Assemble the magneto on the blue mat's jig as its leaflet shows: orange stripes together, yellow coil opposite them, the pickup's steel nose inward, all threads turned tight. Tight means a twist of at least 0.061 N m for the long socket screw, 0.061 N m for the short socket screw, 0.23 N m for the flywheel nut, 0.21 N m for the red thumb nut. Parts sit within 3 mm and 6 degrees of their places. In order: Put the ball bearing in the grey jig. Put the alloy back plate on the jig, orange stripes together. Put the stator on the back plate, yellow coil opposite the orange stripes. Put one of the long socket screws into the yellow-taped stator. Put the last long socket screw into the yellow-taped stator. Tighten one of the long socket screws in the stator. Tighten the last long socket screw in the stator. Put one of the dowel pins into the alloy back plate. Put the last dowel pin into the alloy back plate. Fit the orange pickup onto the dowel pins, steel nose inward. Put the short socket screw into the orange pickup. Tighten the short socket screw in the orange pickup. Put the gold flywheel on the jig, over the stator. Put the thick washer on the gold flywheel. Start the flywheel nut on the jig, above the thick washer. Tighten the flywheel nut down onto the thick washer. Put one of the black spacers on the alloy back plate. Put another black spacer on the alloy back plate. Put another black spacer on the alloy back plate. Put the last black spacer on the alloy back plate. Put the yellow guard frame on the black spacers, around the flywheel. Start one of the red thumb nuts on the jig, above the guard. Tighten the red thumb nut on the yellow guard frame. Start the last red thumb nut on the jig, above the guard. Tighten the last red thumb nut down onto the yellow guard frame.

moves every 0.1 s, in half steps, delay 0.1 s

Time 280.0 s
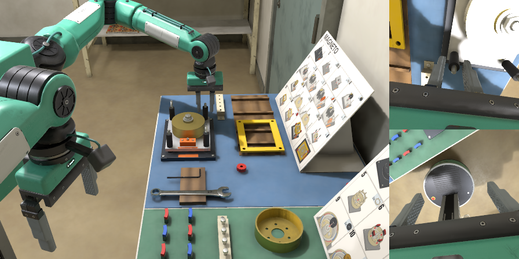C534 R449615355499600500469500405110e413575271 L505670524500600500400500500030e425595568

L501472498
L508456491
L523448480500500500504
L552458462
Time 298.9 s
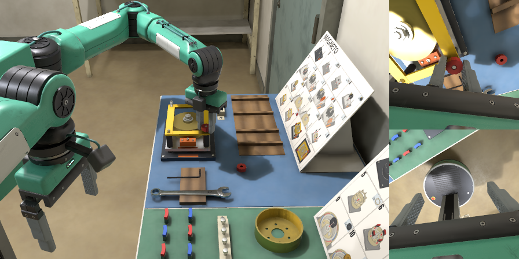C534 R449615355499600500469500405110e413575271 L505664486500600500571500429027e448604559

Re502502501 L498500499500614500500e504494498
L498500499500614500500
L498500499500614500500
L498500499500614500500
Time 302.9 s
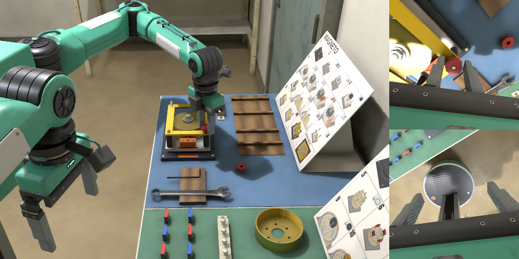C534 R449615355499600500469500405110e413575271 L505664487500600500575500434033e448604559

L498498499500386500500
L498498499500386500500
L498498499500412500500
L498498499500458500500
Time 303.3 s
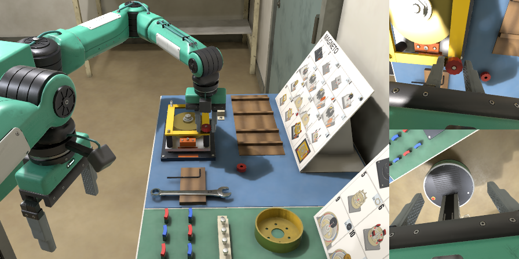C534 R449615355499600500469500405110e413575271 L505664486500600500600500508033e448604559

hold
hold
L498498499500550500467
L498498499500598500500
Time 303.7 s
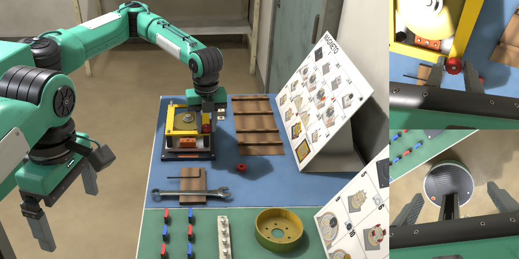C534 R449615355499600500469500405110e413575271 L505664486500600500600500507033e448604559

L496498499500612500500e503496499
L498498499501614498500
L498498499501614498500
L498498499500614500500
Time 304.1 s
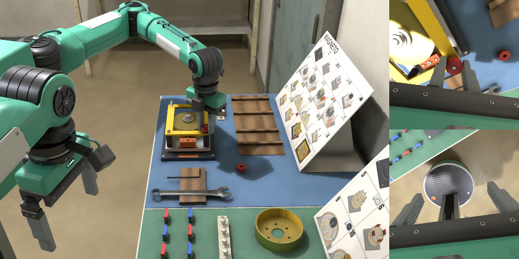C534 R449615355499600500469500405110e414575271 L505664486500600500571501429026e448604559

L498498499500614500500
L498498499500614500500
L498498499500614500500
Re498502499 L498498499500614500500e503494499
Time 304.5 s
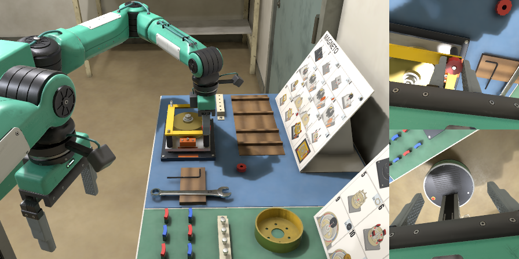C534 R449615355499600500469500405110e414575271 L505664487500600500481500402026e448604559

L498498499500614500500
L498498499500614500500
L498498499500614500500
L498498499500614500500
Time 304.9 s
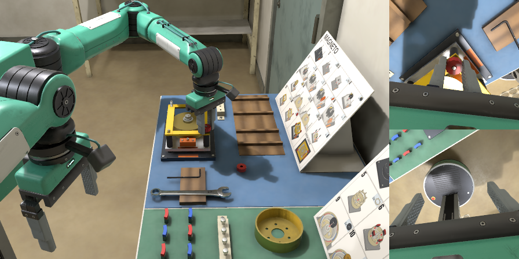C534 R449615355499600500469500405110e413575271 L505664487500600500412500452026e448604559

L498498499500614500500
L498498499500614500500
L498498499500614500500
L498498499500614500500
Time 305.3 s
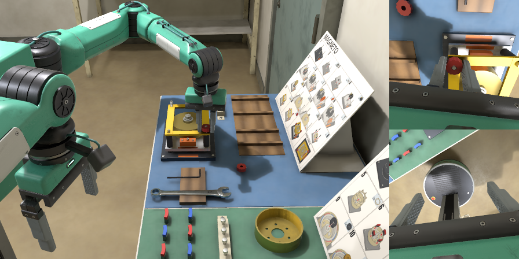C534 R449615355499600500469500405110e413575271 L505664487500600500407500536026e448604559

L498498499500614500500e506496499
L498498499500614500500
L498496499500614500500
L498496499500614500500
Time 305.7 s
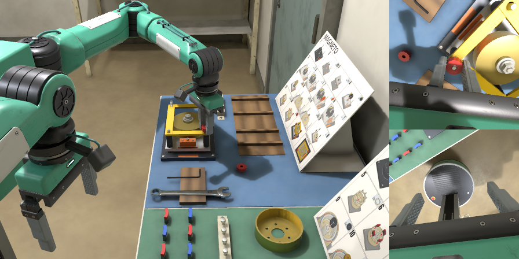C534 R449615355499600500469500405110e413575271 L505664487500600500457500590026e448604559

L498496499500614500500
L498496499501598498510
L498496499501518498507
L498496499500432500500
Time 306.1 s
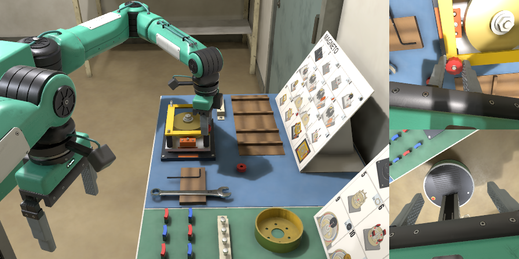C534 R449615355499600500469500405110e413575271 L505664486500600500523500597033e448604559

Re502502501 L497498498500394500500e503494499
L496500499500386500500
L498498499500386500500
L498498499500386500500
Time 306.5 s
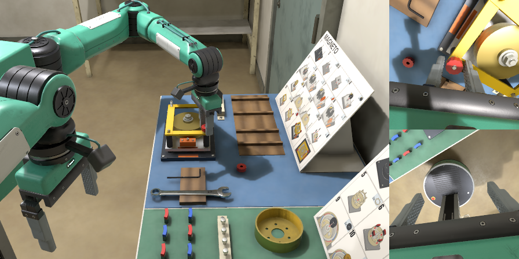C534 R449615355499600500469500405110e413575271 L505664486500600500452500588033e448603559

L498498499500386500500
L496498499500386500500
L497496501500386500500
L498498499500386500500
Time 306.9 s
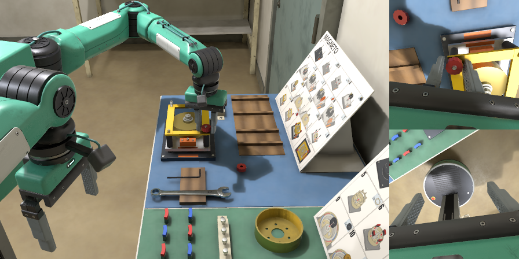C534 R449615355499600500469500405110e413575271 L505664486500600500402500519033e448604559

L498498499500386500500
L498498499500386500500e504496501
L497498498500386500500
L497496498500386500500
